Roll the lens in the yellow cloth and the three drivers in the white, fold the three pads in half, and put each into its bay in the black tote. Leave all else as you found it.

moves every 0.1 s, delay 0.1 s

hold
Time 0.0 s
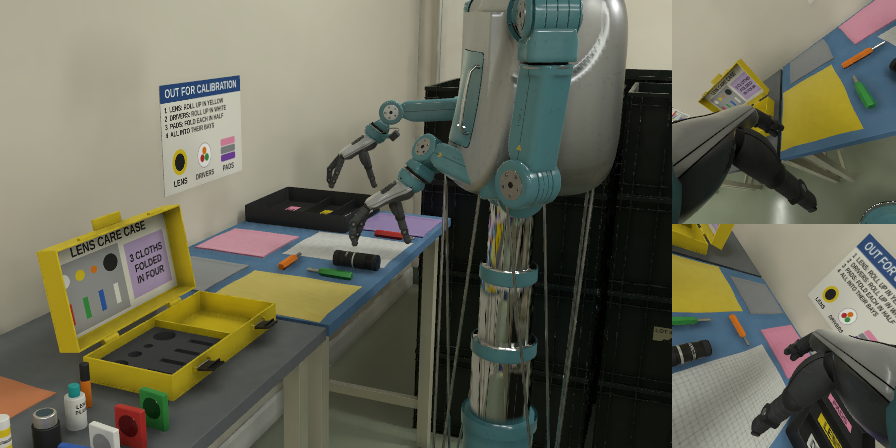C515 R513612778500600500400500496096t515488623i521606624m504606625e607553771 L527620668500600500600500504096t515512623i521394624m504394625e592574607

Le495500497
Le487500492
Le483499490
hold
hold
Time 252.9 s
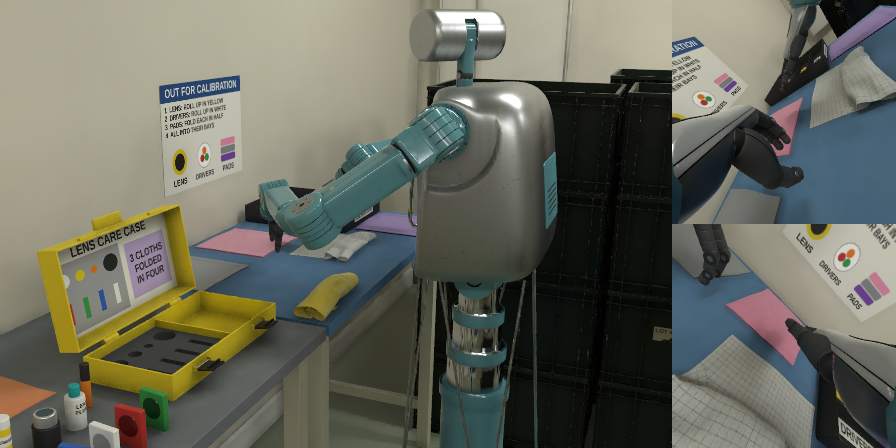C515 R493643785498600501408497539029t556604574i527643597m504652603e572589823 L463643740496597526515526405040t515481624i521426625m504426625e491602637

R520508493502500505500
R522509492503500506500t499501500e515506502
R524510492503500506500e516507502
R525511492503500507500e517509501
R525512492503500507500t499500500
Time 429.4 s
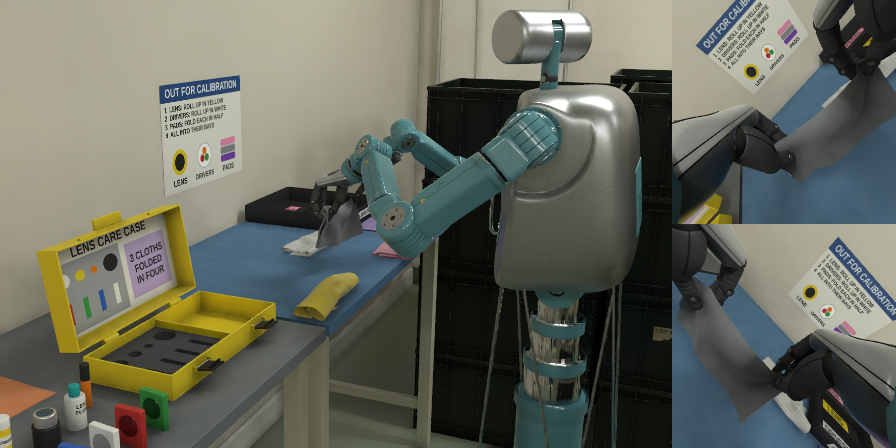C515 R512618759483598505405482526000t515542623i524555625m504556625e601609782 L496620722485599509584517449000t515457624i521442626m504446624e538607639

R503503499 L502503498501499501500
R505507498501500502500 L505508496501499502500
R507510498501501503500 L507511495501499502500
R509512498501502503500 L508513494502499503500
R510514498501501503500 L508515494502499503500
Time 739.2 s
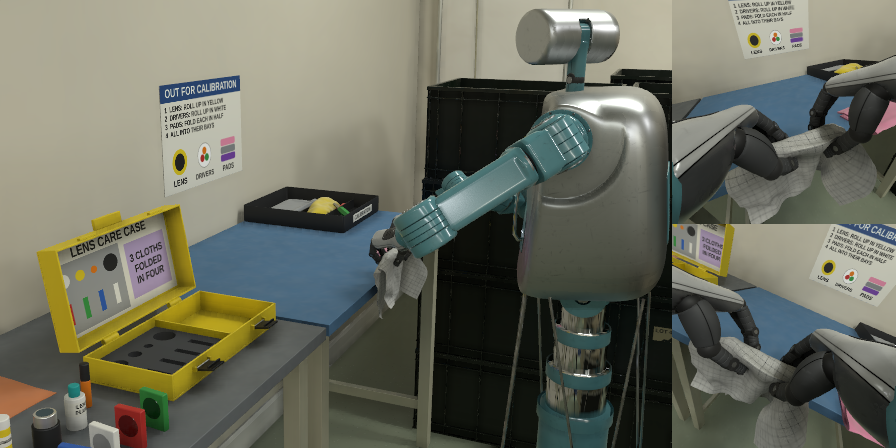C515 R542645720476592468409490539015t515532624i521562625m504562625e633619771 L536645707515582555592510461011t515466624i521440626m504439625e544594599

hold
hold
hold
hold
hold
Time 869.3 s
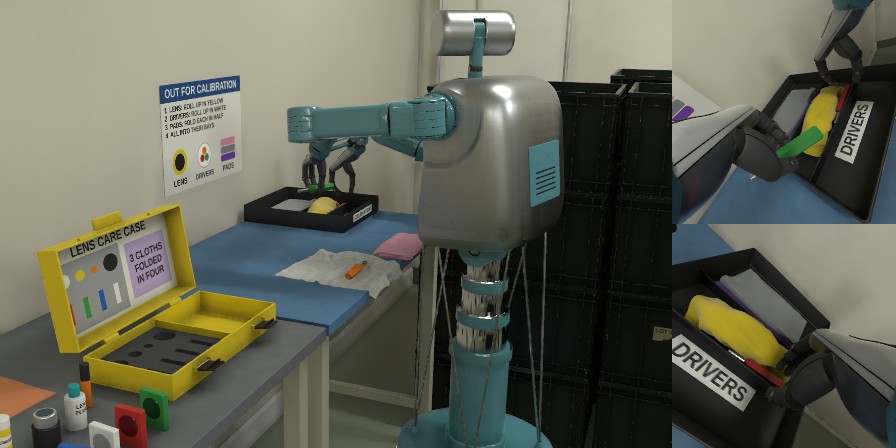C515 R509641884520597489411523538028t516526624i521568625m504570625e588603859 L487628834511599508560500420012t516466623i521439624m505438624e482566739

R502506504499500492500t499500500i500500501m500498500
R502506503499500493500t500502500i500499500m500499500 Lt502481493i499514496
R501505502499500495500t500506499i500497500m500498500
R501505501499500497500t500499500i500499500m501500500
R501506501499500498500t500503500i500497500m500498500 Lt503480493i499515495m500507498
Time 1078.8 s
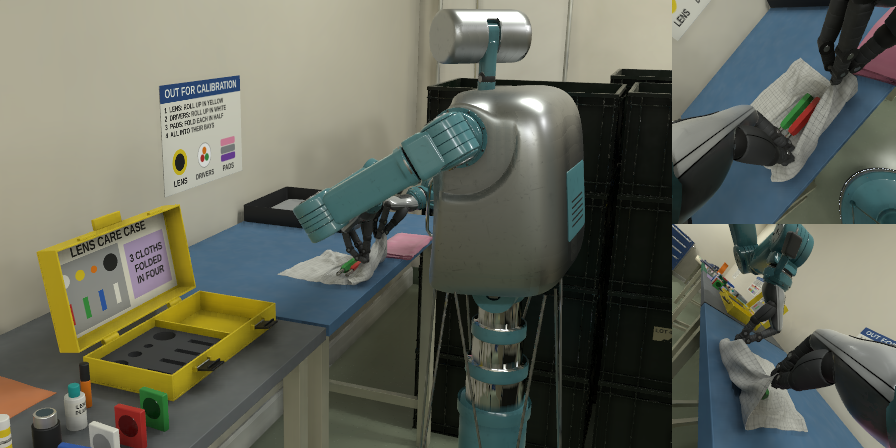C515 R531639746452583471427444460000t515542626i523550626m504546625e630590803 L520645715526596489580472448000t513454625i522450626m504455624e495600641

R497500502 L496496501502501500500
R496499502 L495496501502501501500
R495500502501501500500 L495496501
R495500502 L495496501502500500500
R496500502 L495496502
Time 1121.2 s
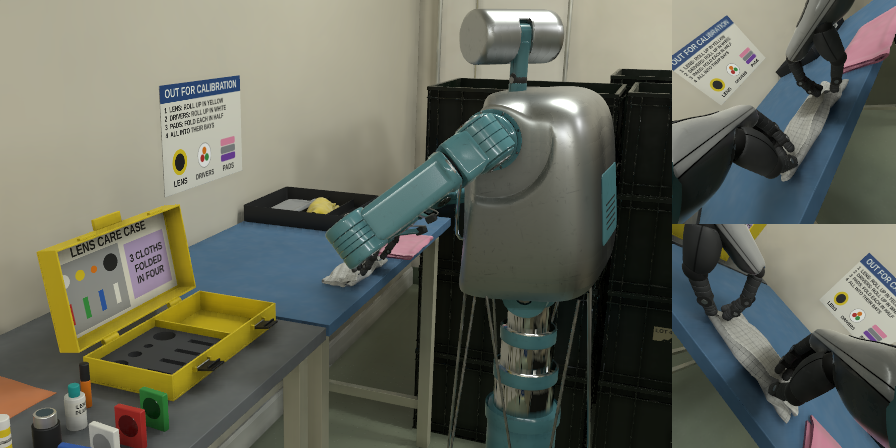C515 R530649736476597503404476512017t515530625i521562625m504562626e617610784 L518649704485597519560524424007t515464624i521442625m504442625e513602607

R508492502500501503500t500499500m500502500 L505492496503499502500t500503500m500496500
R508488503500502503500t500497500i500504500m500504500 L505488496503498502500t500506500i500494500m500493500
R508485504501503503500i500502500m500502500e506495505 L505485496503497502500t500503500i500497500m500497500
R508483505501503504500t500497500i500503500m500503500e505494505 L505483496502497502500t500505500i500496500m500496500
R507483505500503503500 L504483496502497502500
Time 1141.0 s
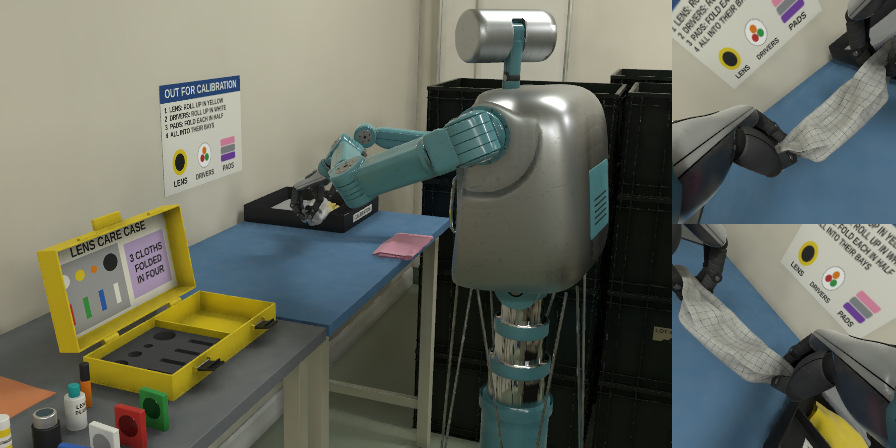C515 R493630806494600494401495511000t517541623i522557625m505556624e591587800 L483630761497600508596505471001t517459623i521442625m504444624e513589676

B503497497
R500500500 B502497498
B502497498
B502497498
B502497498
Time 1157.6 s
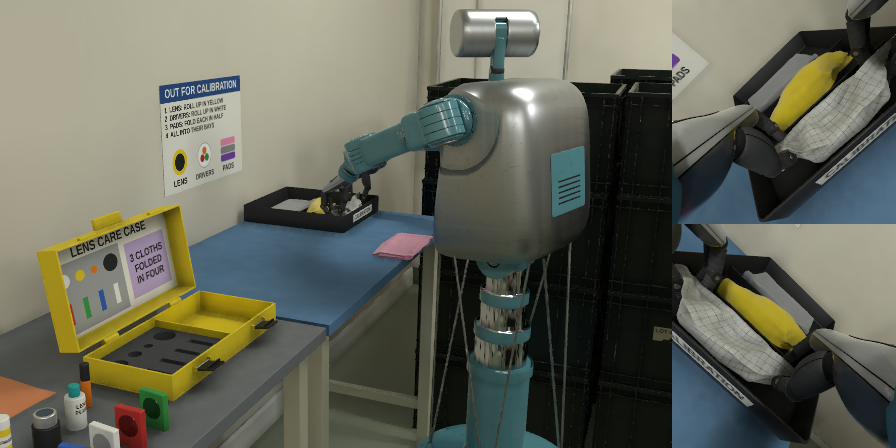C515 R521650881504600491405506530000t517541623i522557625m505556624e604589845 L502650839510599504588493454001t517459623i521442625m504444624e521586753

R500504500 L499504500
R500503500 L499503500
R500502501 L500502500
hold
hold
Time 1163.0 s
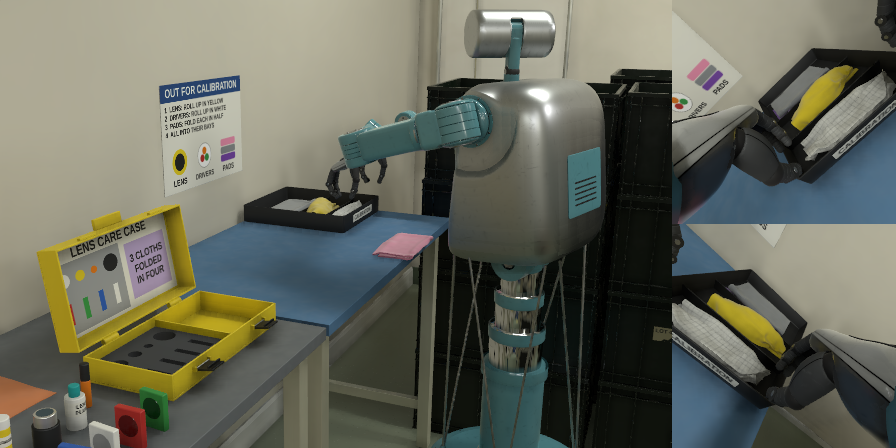C515 R534630882499600497407500538030t515525624i521569626m504569625e624585847 L511630827502600505589500454029t515475624i521431625m504431625e519581740

hold
hold
hold
hold
hold
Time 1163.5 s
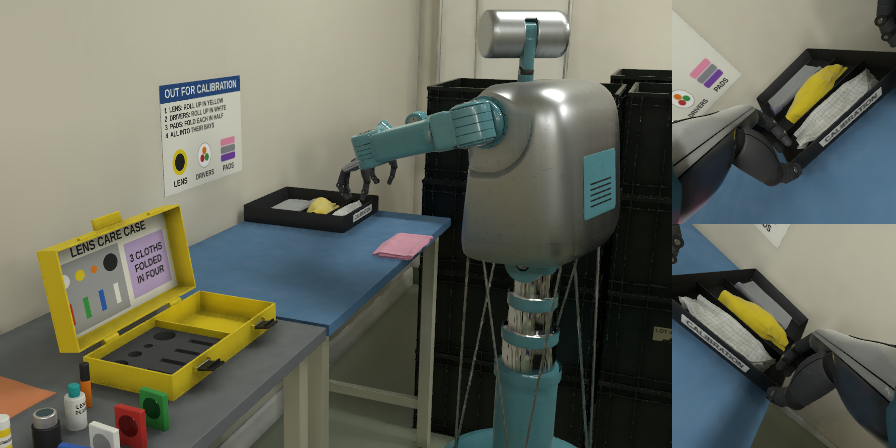C515 R540631880499600497407500538030t515525624i521569626m504569625e629585845 L516631825502600505589500454029t515475624i521431625m504431625e525581738

hold
hold
R499501498t500498500i500502500m500502500 L500500499501501500500t500502500i500498500m500498500
R497501496500499500500t500497500 L501500498501502499500t500504500i500497500m500497500
R496502494t500496500i500504500m500504500 L501501498502503499500t500504500i500497500m500496500
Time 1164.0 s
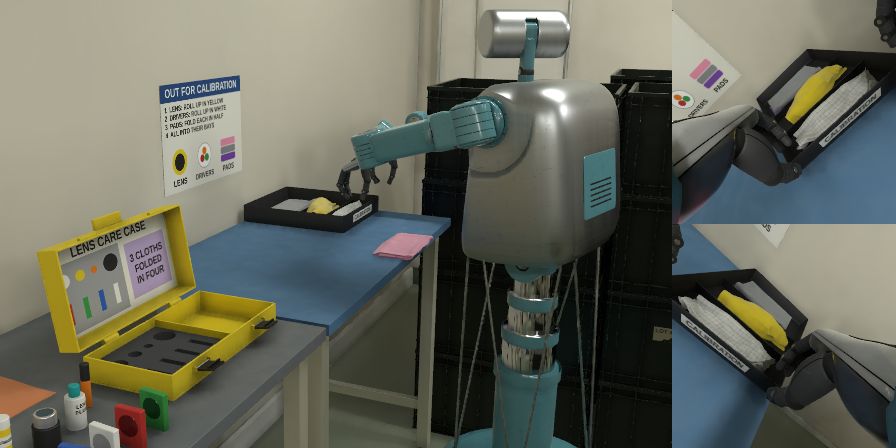C515 R540631880498600497407500538030t515525624i521569626m504570625e629585845 L516631825502600505589501454030t515475624i521430625m504430625e524581738

R495502493500499500500t500498500i500502500m500502500 L501501498502504499500i500498500
R495503492500499500500t500495500i500505500m500505500 L501501497502504498500t500504500i500496500m500496500
R494503491500498500500t500498500i500502500m500502500 L501501496503504498500t500503500i500497500m500498500
R494504491t500494500i500506500m500506500 L501501496503505498500t500506500i500494500m500495500
R494504490500499500500t500498500i500501500m500501500 L500501497502505498500t500502500i500498500m500498500
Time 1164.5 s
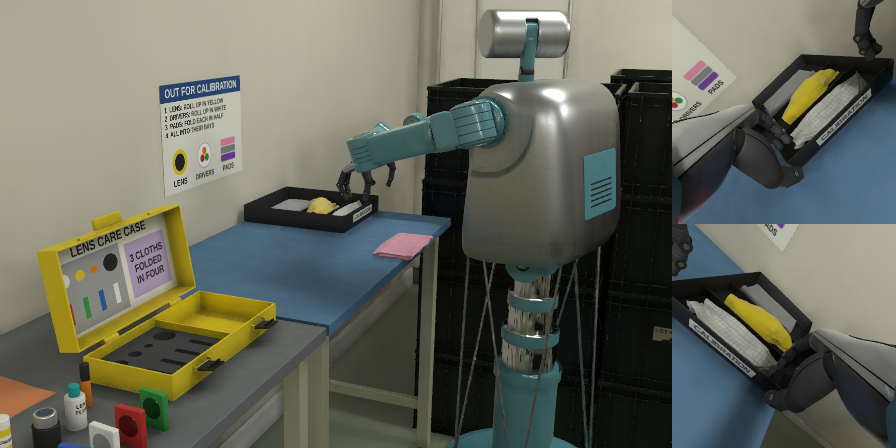C515 R537632876499600497406500535041t515519624i521575626m504575625e628586844 L517631823505599509585500448041t515481624i521425625m504425625e521582733

R494504490500498500500t500493500i500506500m500506500 L501501498502504498500t500506500i500494500m500494500
R494504491t500498500i500501500m500501500 L502501498502504498500t500502500i500498500m500498500
R494505491500499500500t500493500i500507500m500507500 L501501497502504499500t500507500i500493500m500493500
R493505490500498500500t501498500i500502500m500502500 L501501498502503499500t500502500i500498500m500498500
R494504491t501493500i500507500m500507500 L501502498501503499500t500507500i500494500m500494500
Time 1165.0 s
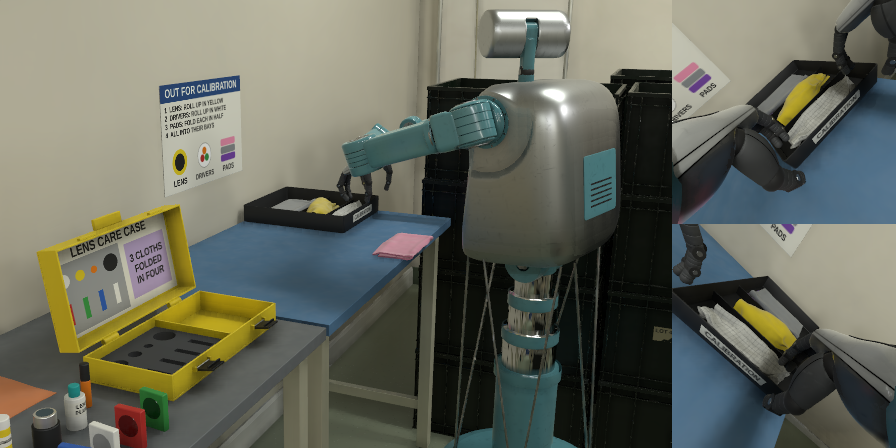C515 R534634871499600497406500533052t515514624i522580626m504580625e626587842 L518631822509599513581500441053t515487624i521419625m504419625e519584729

R495504492500499500500t500498500i500501500m500501500 L501502499501503499500t500502500i500499500m500499500
R495505492500499500500t500493500i500506500m500506500 L501502499t500507500i500494500m500493500
R494505491500499500500t500498500i500502500m500502500 L501501499500501500500t501502500i500498500m500498500
R494506491500499500500t500493500i500507500m500507500 L501501500500502500500t501507500i500493500m500493500
R495507492500498500500t500497500i500503500m500503500 L501502500t500502500i500498500m500498500
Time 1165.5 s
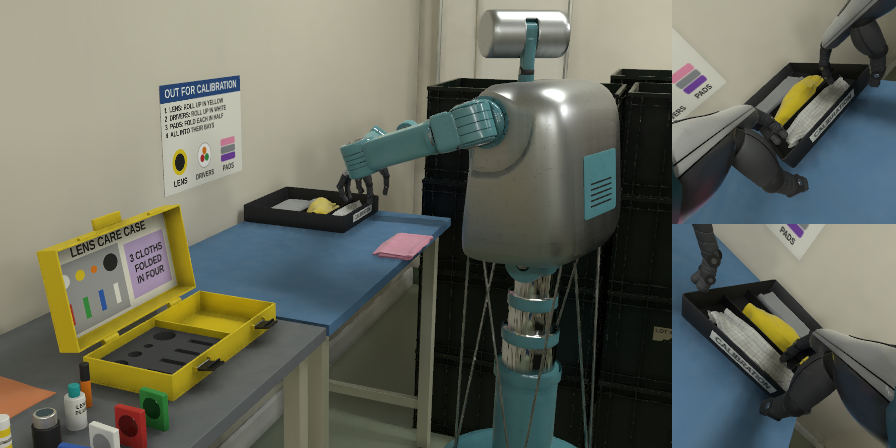C515 R531637866499600497405500531066t515506624i522587626m504587625e623588840 L518632821511598514578500438067t515494624i522413625m504412625e518585727

R495508492t500492500i499507500m500507500 L501502500500501500500t500507500i500493500m500493500
R495508491500499500500t500497500i499503500m501503500 L501502500500501500500t500503500i500498500m500498500
R495509491500499500500t500493500i500507500m501508500 L501502499500502500500t500507500i500493500m500493500
R495509492500499500500t500497500i500503500m500504500 L501502499t500503500i500497500m500497500
R495508492500499500500t500492500i500508500m500508500 L501502500t500507500i500493500m500492500
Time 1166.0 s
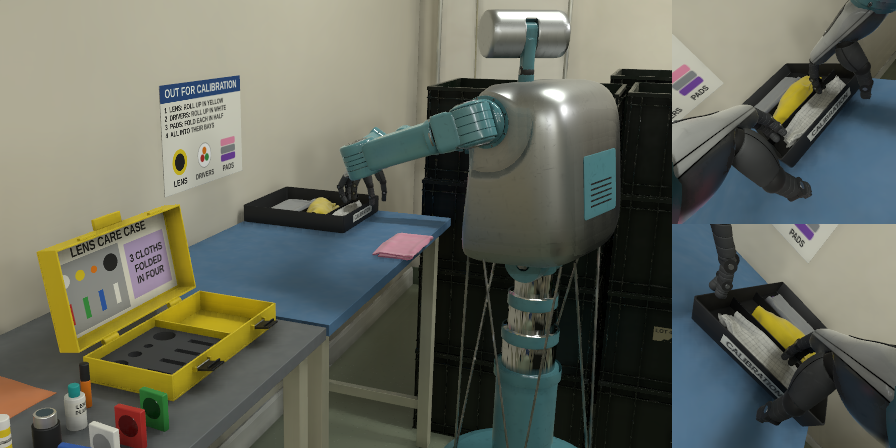C515 R528641861499600497404500528081t515499625i521595626m504595626e621590838 L519633821511598513576500435080t515501624i522406626m504406625e518585726

R495506493500499500500t500496500i500503500m500503500 L501502500500501500500t500503500i499497500m500497500
R496506494500499500500t500494499i500506499m500507500 Lt500507499i499495500m500493500
R497506494t500498499m500504499 L500502500t500503500m500497500
R498505495t500496499i500504499m500505500 L500502500t500505499i500495499m500494500
R498503497
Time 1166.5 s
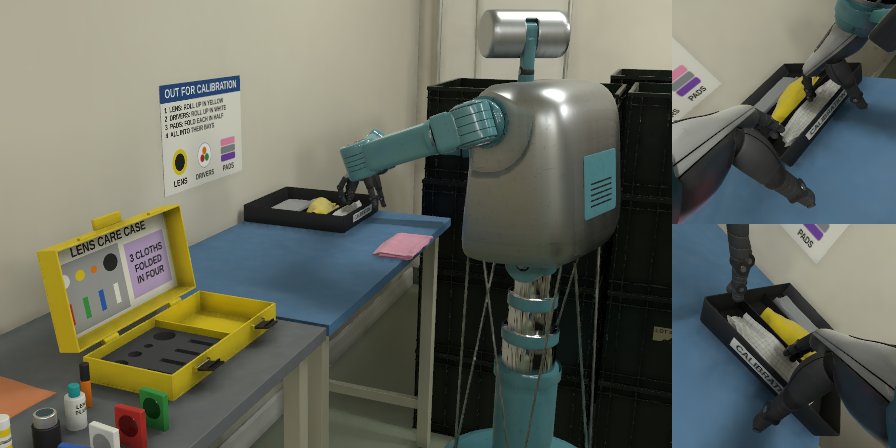C515 R526645858499600497404500527096t515490624i521604625m504604626e619592836 L519634821511598513576500435096t515510624i521397625m504397626e518586726

R499502499
R500501500500499500500
R500500500
hold
hold
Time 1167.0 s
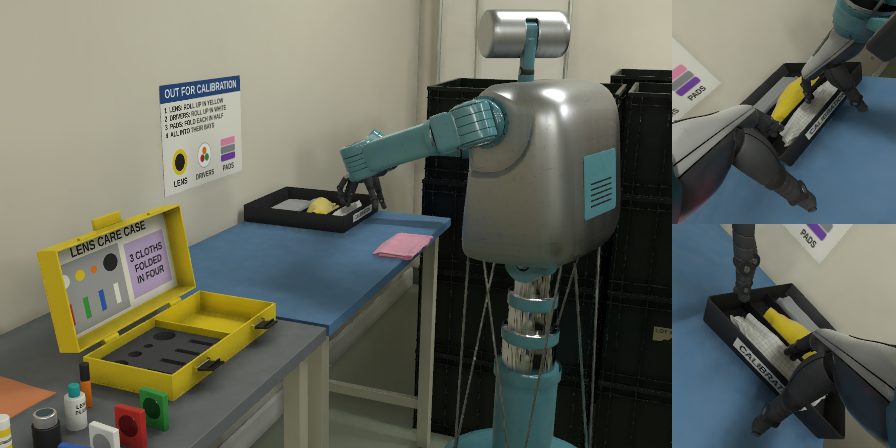C515 R525646857499600497403500526096t515488623i521605624m504607626e619592835 L519634821511598513576500435096t515512623i521395625m504393626e518586726

hold
R500502500
R501504500
R501505499
R501505500
R501505500
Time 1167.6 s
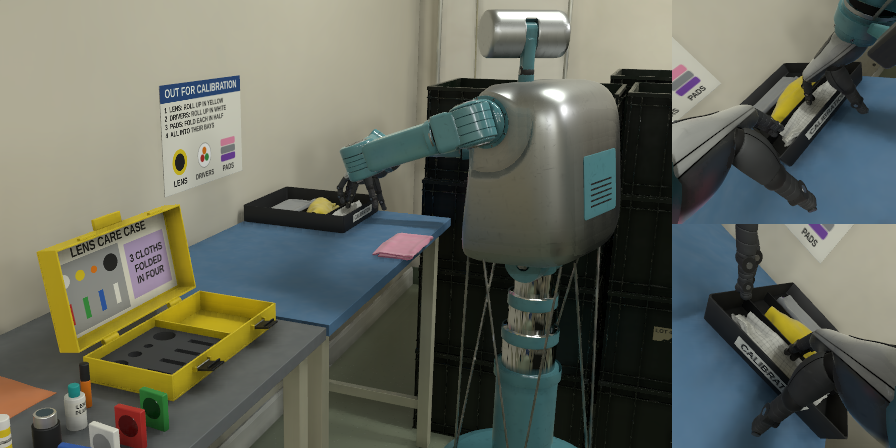C515 R525647857499600497403500526096t515488623i521605624m504607626e619593835 L519634821511598513576500435096t515512623i521395625m504393626e518586726

R502504499
R501503499
R501503500
R501503500
R501502500
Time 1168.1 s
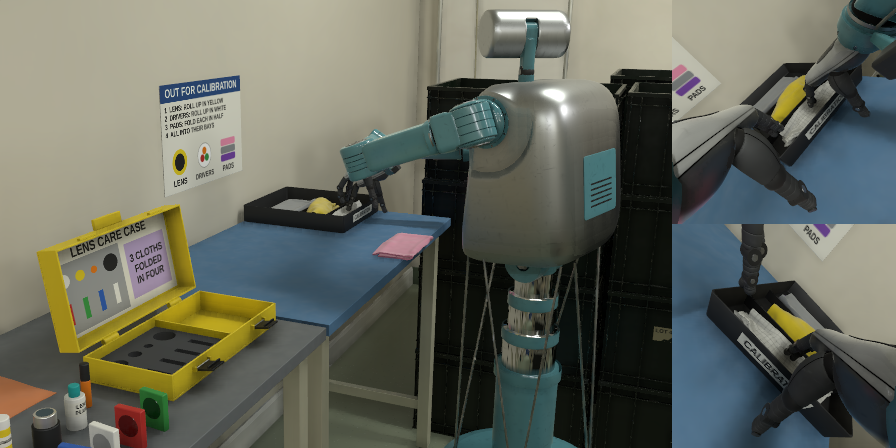C515 R526649856499600497403500526096t515488623i521605624m504607626e619594835 L519634821511598513576500435096t515512623i521395625m504393626e518586726

R502501499
R503500498
R504500498
R504500498
R504500498
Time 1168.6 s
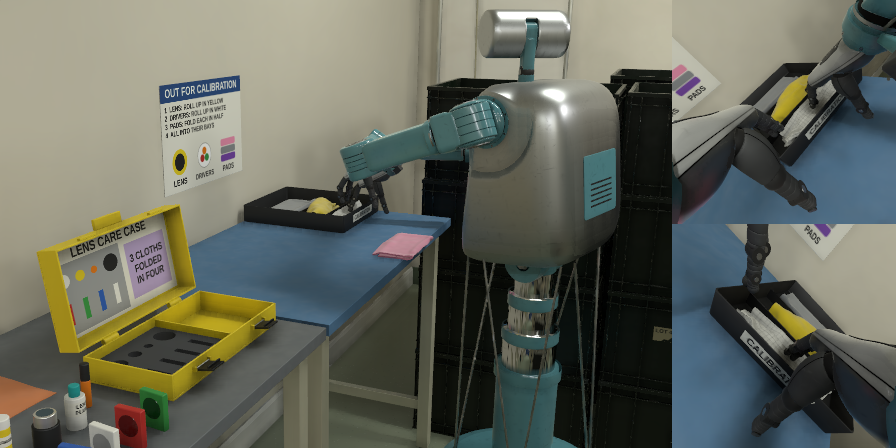C515 R528649856499600497403500526096t515488623i521605624m504607626e621594835 L519634821511598513576500435096t515512623i521395625m504393626e518586726

R504500499
R505500499
R505500498
R505500497
R504500498
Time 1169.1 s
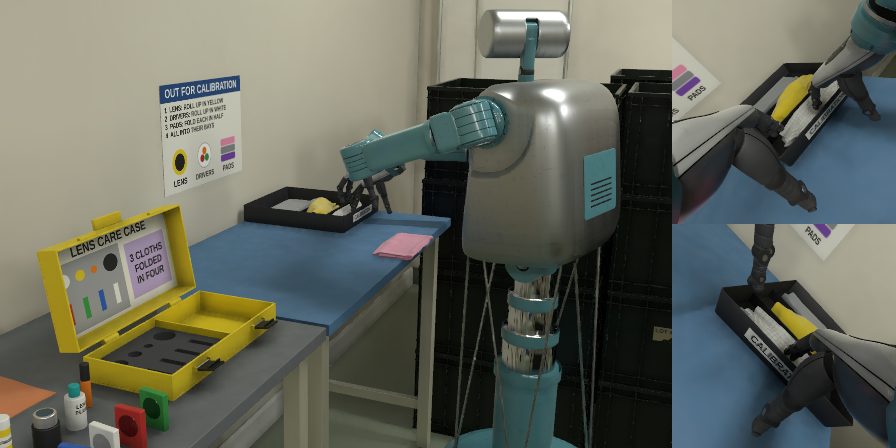C515 R530649855499600497403500526096t515488623i521605624m504607626e624596837 L519634821511598513576500435096t515512623i521395625m504393626e518586726

R503500499
R503499499
hold
hold
hold
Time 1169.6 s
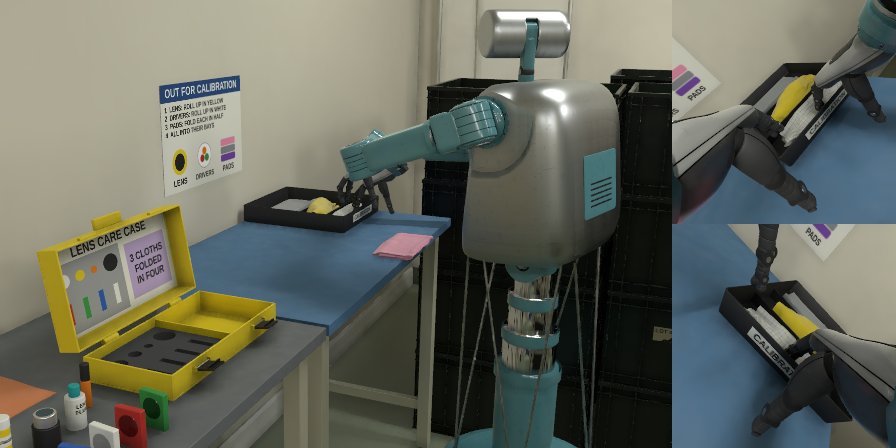C515 R531649854499600497403500526096t515488623i521605624m504607626e626596838 L519634821511598513576500435096t515512623i521395625m504393626e518586726

R499498500
R498496501
R498495501
R497496501
R495498502
R493499503
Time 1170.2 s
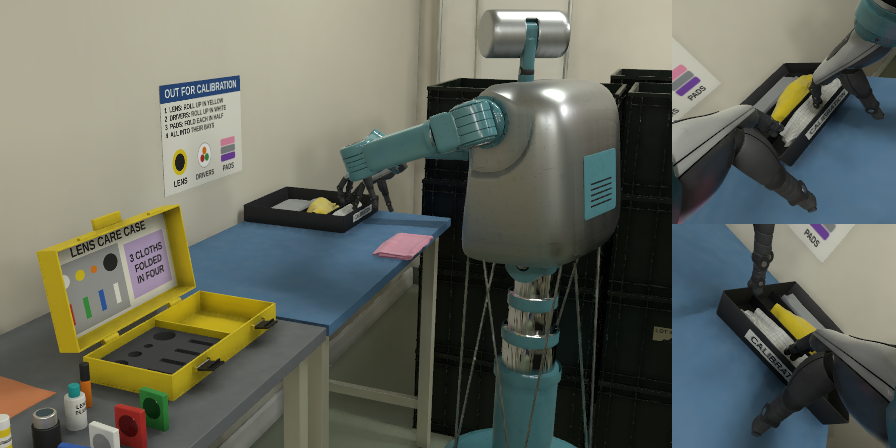C515 R530647855499600497403500526096t515488623i521605624m504607626e625595838 L519634821511598513576500435096t515512623i521395625m504393626e518586726

R493500503
R493500503
R495501502
R498503501
R499505500
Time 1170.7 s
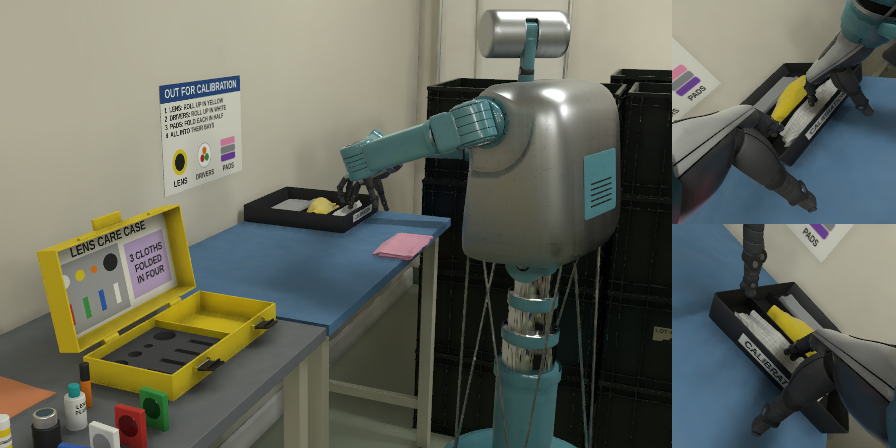C515 R527647856499600497403500526096t515488623i521605624m504607626e621594836 L519634821511598513576500435096t515512623i521395625m504393626e518586726

R499506500
R499506500
R500505500
hold
hold
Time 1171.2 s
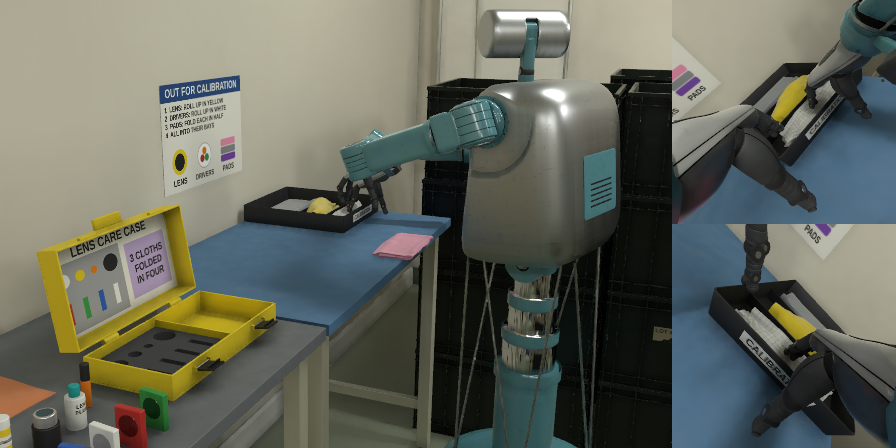C515 R527650856499600497403500526096t515488623i521605624m504607626e620594835 L519634821511598513576500435096t515512623i521395625m504393626e518586726

hold
Rm500499500
hold
R501502500
R502502499m500499500
R504502499
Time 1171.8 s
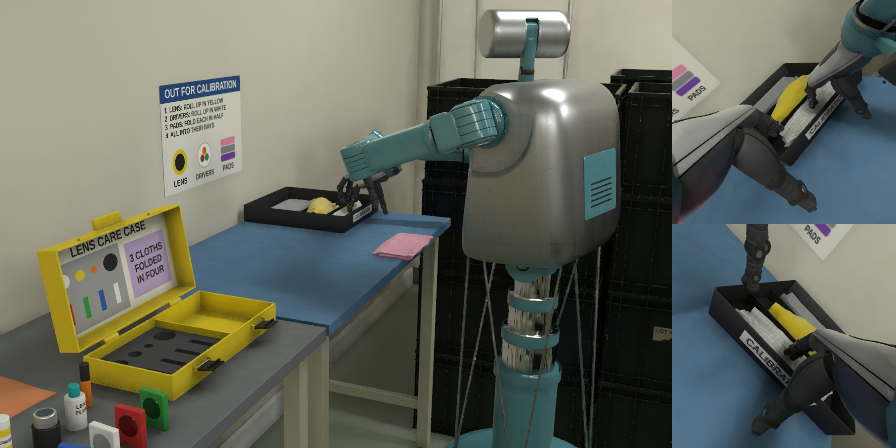C515 R527650856499600497403500526096t515488623i521605624m504607625e620595835 L519634821511598513576500435096t515512623i521395625m504393626e518586726

R504502499e505499504
R504502498e504499504
R504502498e504500502 L500500500
R505502498
R505502499m500497501
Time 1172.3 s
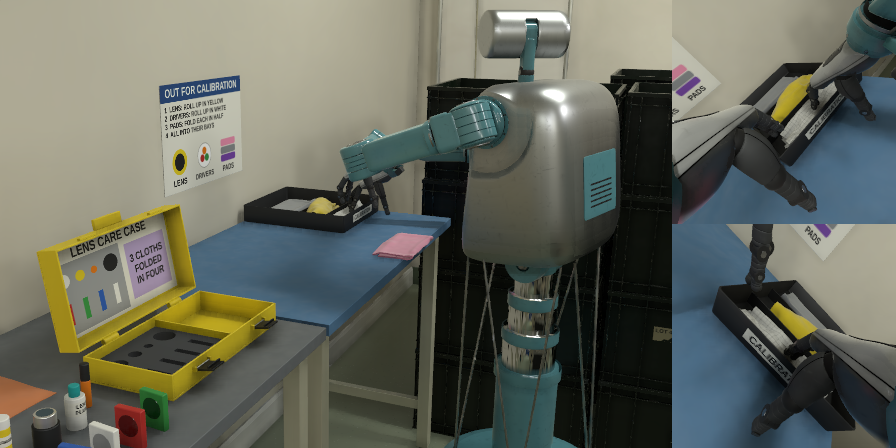C515 R528650855498600497403499526096t515488623i521605624m504608625e623595836 L519634821511598513576500435096t515512623i521395625m504393626e518586726

R505501499
R505501498m500496501
R504501498
R504501498
R503501499
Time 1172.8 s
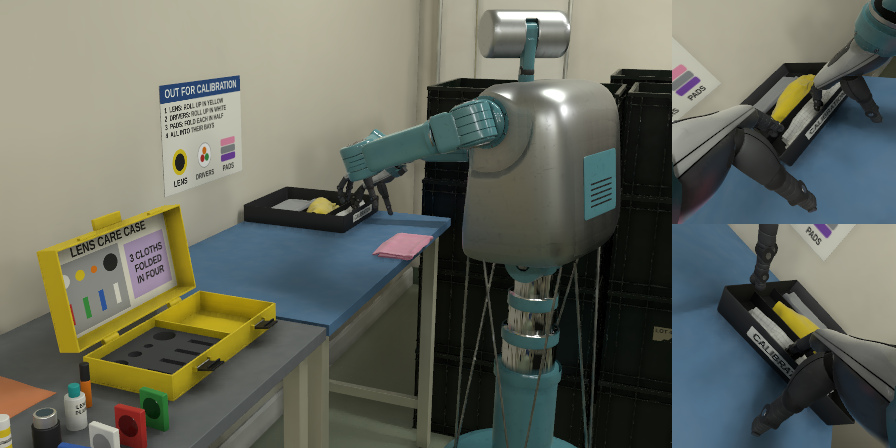C515 R531650854499600497403500526096t515488623i521605624m504605625e625596837 L519634821511598513576500435096t515512623i521395625m504393626e518586726

Rm500499500
R501500500
Rm501500500
Rm501500500
Rm500501500
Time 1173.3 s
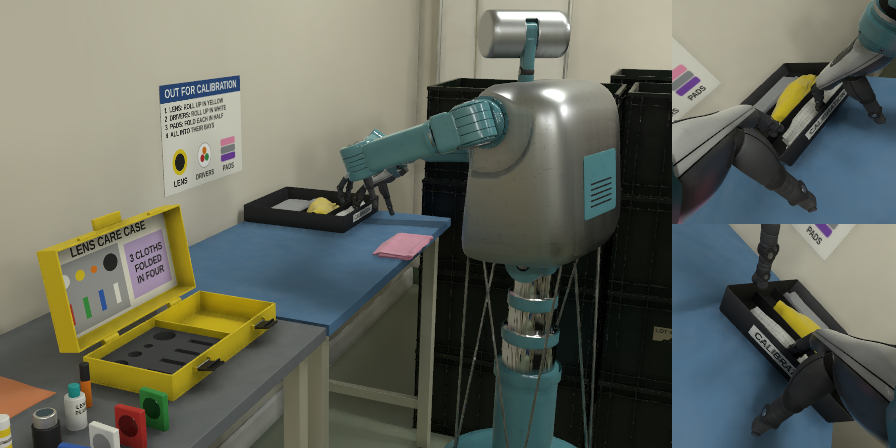C515 R531650854499600497403500526096t515488623i521605624m504605625e626596838 L519634821511598513576500435096t515512623i521395625m504393626e518586726

hold
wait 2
R499501500
R498501501
R497501501
R497500501
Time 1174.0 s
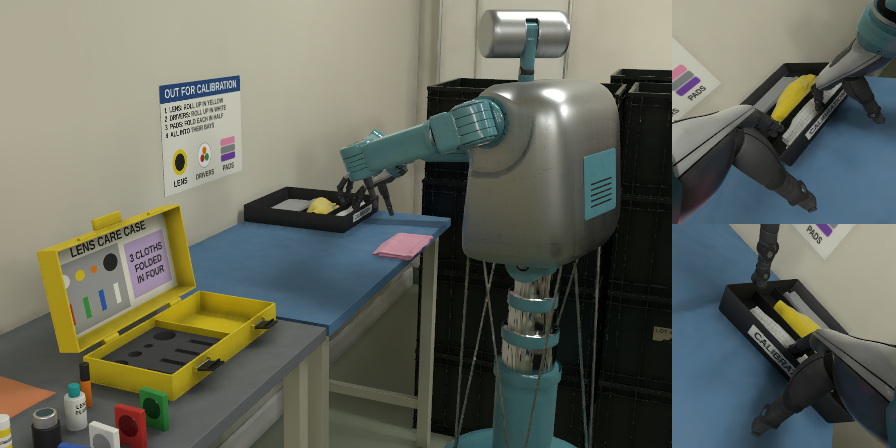C515 R531651854499600497403500526096t515488623i521605624m504606625e626596838 L519634821511598513576500435096t515512623i521395625m504393626e518586726

R497500501
R496500501
R496500502
R496500502m500501500
R496500502
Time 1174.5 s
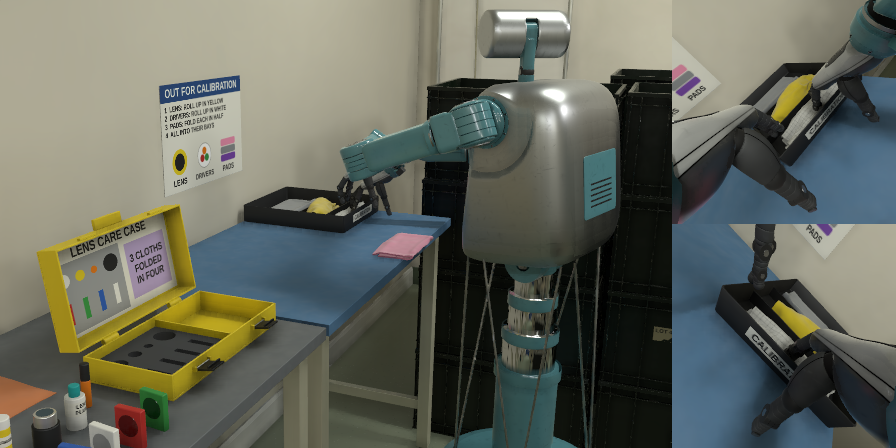C515 R529651855499600497403500526096t515488623i521605624m504606625e623595837 L519634821511598513576500435096t515512623i521395625m504393626e518586726

R495499502
R495499502
R496500502
R496501502m499501500
R496501501m499502500
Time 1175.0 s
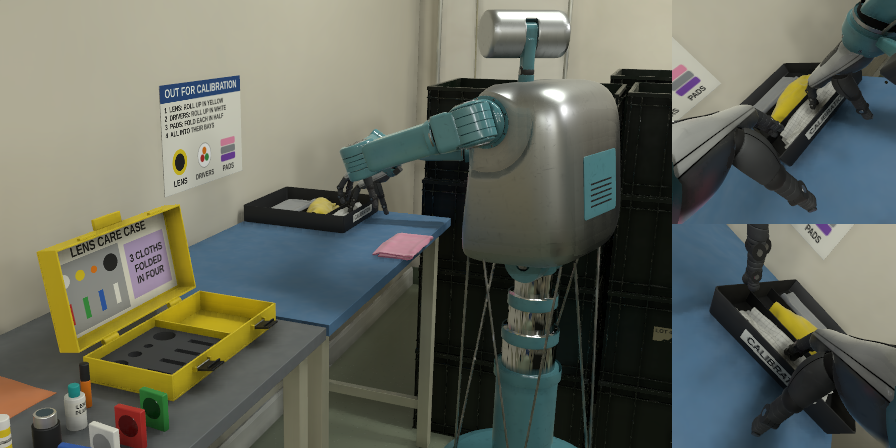C515 R527650856499600497403500526096t515488623i521605624m504606625e621594835 L519634821511598513576500435096t515512623i521395625m504393626e518586726

R495501501
R495500502m500502499
R495501502
R495502503m500505499
R495502502
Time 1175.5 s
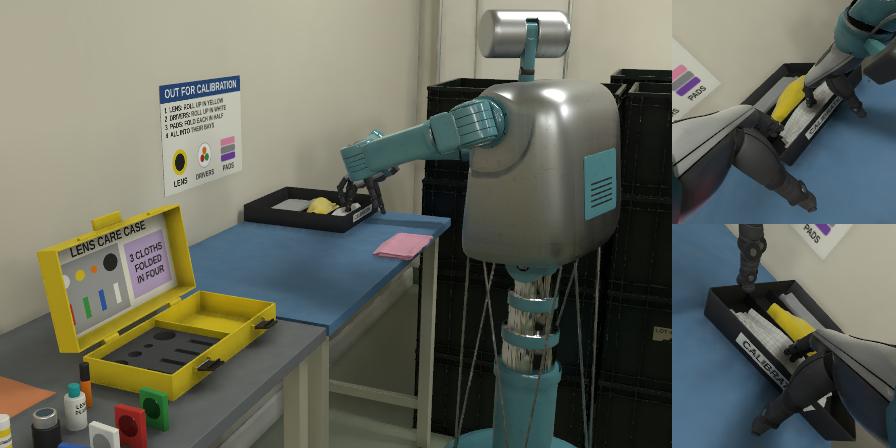C515 R524650857499600497403500526096t515488623i521605624m504602625e617593834 L520634821511598513576500435096t515512623i521395625m504393626e518586726

R496502502m500508500
Rm500508499
R499504501m500510499
hold
Rm499511499
Rm499512499
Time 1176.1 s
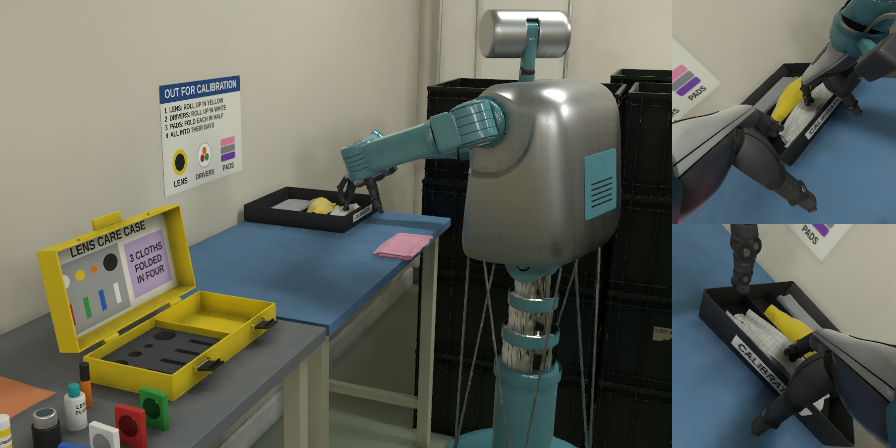C515 R523649858498600497403499526096t515488623i521605624m505603625e615592833 L520634821511598513576500435096t515512623i521395625m504393626e518586726

Rm500499500
hold
Rm500496501
Rm500497501
hold
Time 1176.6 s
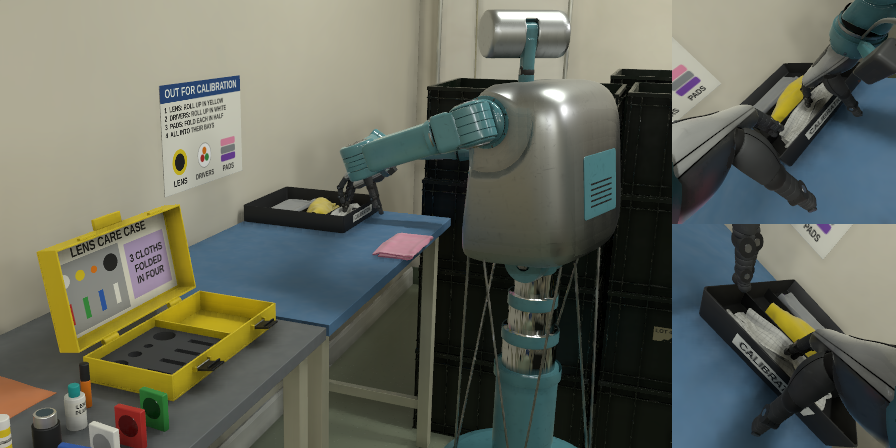C515 R523651858499600497403500526096t515488623i521606624m504609625e615592833 L519634821511598513576500435096t515512623i521395625m504393626e518586726

Rm500497500
hold
hold
hold
Rm500499500
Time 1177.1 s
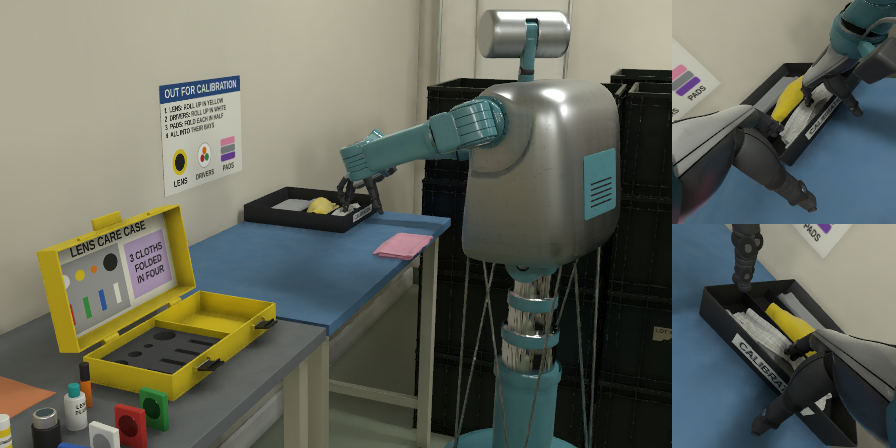C515 R523651858499600497403500526096t515488623i521606624m504606625e615592833 L519634821511598513576500435096t515512623i521395625m504393626e518586726

Lt500499500i501500500m501501499
R500498500m500499500
R500495500t500501500i500499500m500499500 L500500501499499500500t500498501i500501501m500503500
R500492500
R500491500m500499500 L500499501499499501500t500497501i500502500m500504500
R500490500 L499499501499498501500t500497501i500502500m500503500
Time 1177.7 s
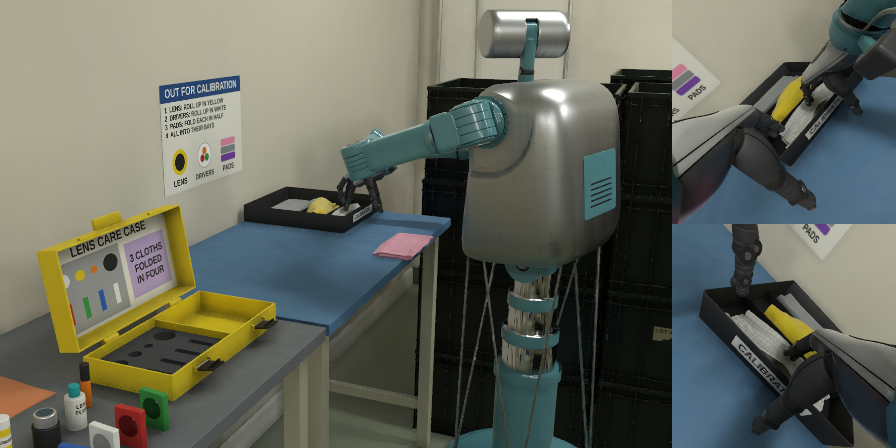C515 R523649858499600497403500526096t515489623i521602625m504605625e615592833 L519634821511599513576500435096t515510624i521397625m504396625e518586727

R500490500t500502501i500502499m500498500 Lt500495500i500504500
R500489501500501500500 L500500502500498501500t500497501i500502501
R502488503t500505501i500502499m500497500 L500500502499497501500t500493501i500505501m500503500
R504488505500501500500t500505501m500499500 L499499502499497501500t500497500i500504500m500505500
R505487507500502500500t500509502i500501500m500497501 L499499502499497501500m500505500
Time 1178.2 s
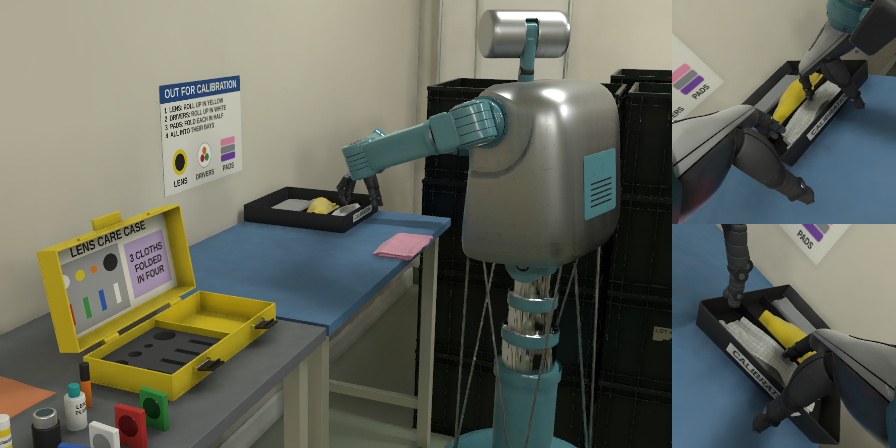C515 R523643858499600497404500526095t515491624i521598626m504603625e616590835 L519634822509599512579500438089t515505625i521401626m504399625e519585729

R506487508500502500500t500503500i500501499m500495500 L500499502499497501500t500499499i500502499m500505500
R506488509500502500500t500503500i500499499m500495500 L500500501499497501500t500497499i500504500m500505500
R506491509499502500500i500499499m500496500 L499500502499498501500t500496500i500505500m500505500
R506493509500502500500t500502499i500496499m500495500 L499499502499498501500t500495500i500505500m500505500
R506496509t500503499m500495500 L500499502499497501500t500495500i500505500m500505500
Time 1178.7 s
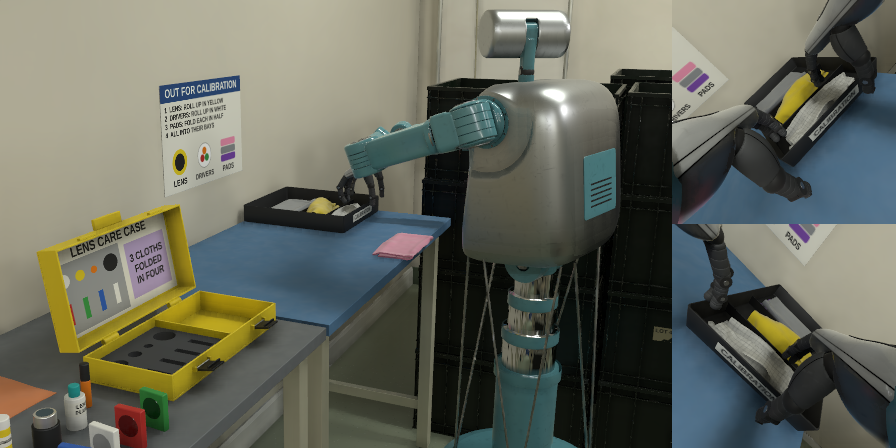C515 R527637862499600497405500530084t515498625i521597626m504597625e620588838 L519634823507599510582500442076t515499624i521408625m504408625e521585731

R506498508500501500500t500503500i500494500m500495500 L500500502499497501500t500495500i500505500m500505500
R506498508t500505500i500495500m500495500 L499500502498497500500t500495500i500505500m500505500
R505498508499501500500t500506500i501495500m500495500 L499499502498497500500t500495500i500505500m500505500
R506499509t500504500i501495500m500495500 L500499502499497501500t500496500i500505500m500505500
R506499509500501500500t500506500i500495500m500495500 L500500501499497501500t500496500i500505500m500505500
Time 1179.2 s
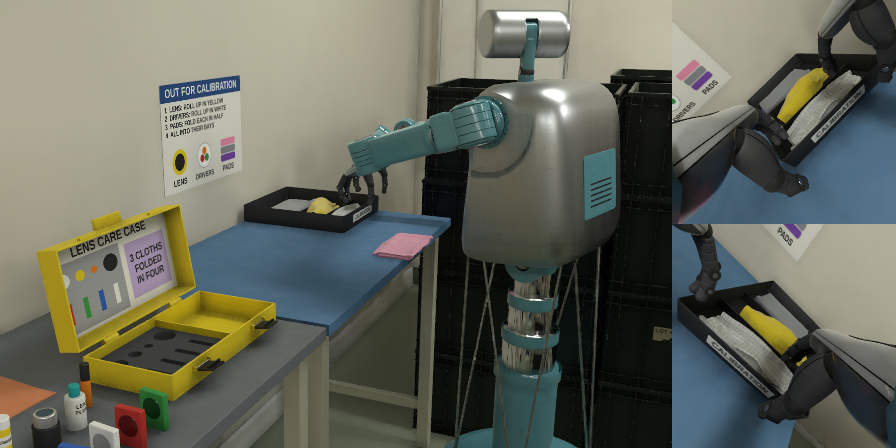C515 R530635867499600496405500532070t515504624i521589625m504589625e622587840 L518634824506600508585499447061t515492624i521416625m504415625e523584734

R506499509500501500500i500495500m500495500 L500500501499498501500t500496500i500505500m500505500
R506499509t500507500i500495500m500495500 L499500502499498501500t500496500i500505500m500505500
R506499509t500504500i500495500m500495500 L499500502499497501500t500496500i500505500m500505500
R506499509500501500500t500506500i500495500m500495500 L500499502t500496500i500505500m500505500
R505499509t500504500i500495500m500495500 L500499501499498500500t500496500m500504500
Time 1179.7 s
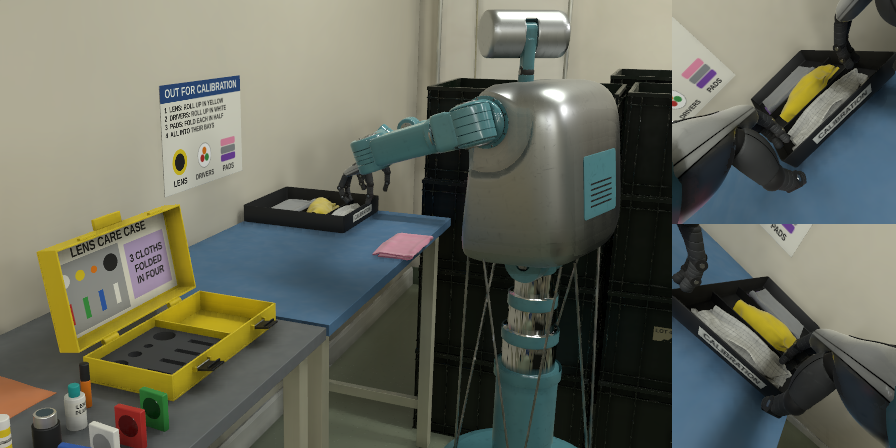C515 R533634872499600496406500533055t515512624i521581625m504582625e624587841 L518634824504600506587500451048t515486624i521424625m504423625e525583737

R504500507499501500500t500506500i500495500m500495500 L499499501499498500500t500496500i500504500m500504500
R504500506t500504500i500495500m500495500 Lt500496500
R504500506t500504500i500495500m500495500 L500500501499499501500t500496500m500503500
R503500505t500504500i500495500m500495500 L500500501t500495500i500501500
R502499503t500504500 L500500501500499500500i500503500
